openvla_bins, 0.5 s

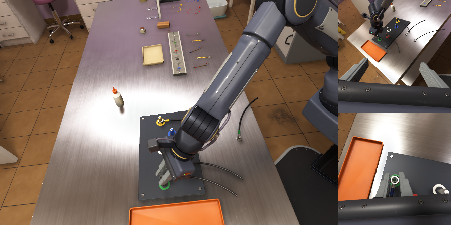R -21 185 611, -41 71 57, -36 -70 61, 19. L 391 86 322, -63 10 77, 71 -32 62, 110. Camera 654, -11 -62 -78

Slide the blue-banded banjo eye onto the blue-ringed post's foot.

136 68 159 128 128 128 0 128 128 128 128 128 128 255
